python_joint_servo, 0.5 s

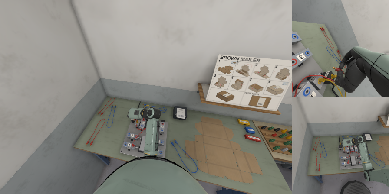R joints 0 8 109 45 -88 -86, 578 160 158, 44 15 -89, 0 99 16, 0, tips 22 41 129, 26 66 131, 8 54 75, -13 52 67. Torso joints 771. Base. Head 7 46. Camera 110 9 893, 69 8 -72, 11 -99 0
arm.servo_j([-0.007, 0.137, 1.905, 0.791, -1.530, -1.503])
arm.gripper.move(0.000)
arm.move_thumb(0.022, 0.041, 0.129)
arm.move_index(0.026, 0.066, 0.131)
arm.move_middle(0.008, 0.054, 0.075)
arm.move_ring(-0.013, 0.052, 0.067)
torso.move(0.771)
base.move(0.000, 0.000, 0.000)
head.move(0.115, 0.801)

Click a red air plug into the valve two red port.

arm.servo_j([0.254, 0.205, 1.723, 0.984, -1.639, -2.181])
arm.move_thumb(0.023, 0.048, 0.125)
arm.move_index(0.026, 0.059, 0.127)
arm.move_middle(0.008, 0.054, 0.076)
arm.move_ring(-0.013, 0.052, 0.068)
